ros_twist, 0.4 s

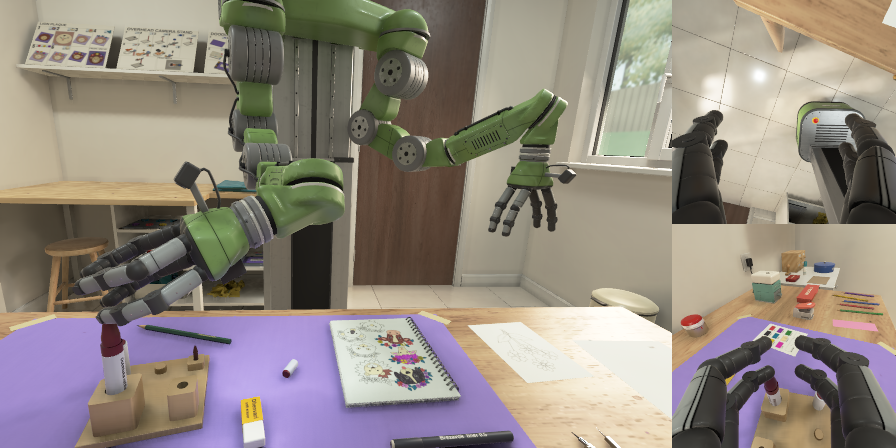R 529 -437 149, 9 -93 -36, -100 -9 -2, 24, tips 18 -20 147, 18 20 146, -18 20 146, -18 -19 146. L 398 350 132, 0 0 -100, 0 -100 0, 126, tips 18 74 147, 18 -74 147, -18 -74 147, -18 74 147. Base. Camera 914 -351 301, -89 39 -23, 40 92 3

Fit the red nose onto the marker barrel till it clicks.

right_twist: {linear: {x: -0.029, y: 0.051, z: 0.068}, angular: {x: 0.11, y: 0.00, z: 0.00}}
right_gripper: {position: 0.018}
right_thumb: {thumb_x: 0.000, thumb_y: 0.009, thumb_z: -0.003}
right_index: {index_x: 0.000, index_y: -0.011, index_z: -0.003}
right_middle: {middle_x: 0.000, middle_y: -0.011, middle_z: -0.003}
right_ring: {ring_x: 0.000, ring_y: 0.012, ring_z: -0.003}
left_twist: {linear: {x: 0.002, y: -0.002, z: 0.000}, angular: {x: 0.00, y: 0.00, z: 0.00}}
left_gripper: {position: 0.126}
left_thumb: {thumb_x: 0.000, thumb_y: 0.000, thumb_z: 0.000}
left_index: {index_x: 0.000, index_y: 0.000, index_z: 0.000}
left_middle: {middle_x: 0.000, middle_y: 0.000, middle_z: 0.000}
left_ring: {ring_x: 0.000, ring_y: 0.000, ring_z: 0.000}
cmd_vel: {linear: {x: 0.000, y: 0.000}, angular: {z: 0.000}}
